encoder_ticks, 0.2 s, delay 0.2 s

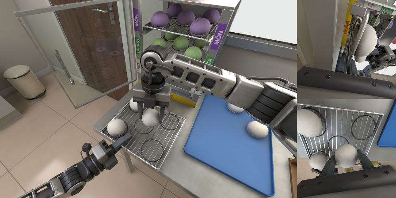R joints 68 11 -75 88 -101 101 84, 396 12 101, -18 3 -98, -18 -98 1, 61. L joints -15 43 -39 108 22 22 89, 351 93 30, 72 -70 2, -2 1 100, 5. Torso joints 397. Base. Head 3 47. Camera 120 5 490, 68 4 -73, 5 -100 0
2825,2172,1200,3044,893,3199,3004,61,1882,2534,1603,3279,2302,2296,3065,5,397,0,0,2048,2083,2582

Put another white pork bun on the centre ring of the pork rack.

2823,2108,1171,2952,870,3167,2919,60,1883,2533,1602,3275,2300,2307,3064,0,398,0,0,2048,2082,2582
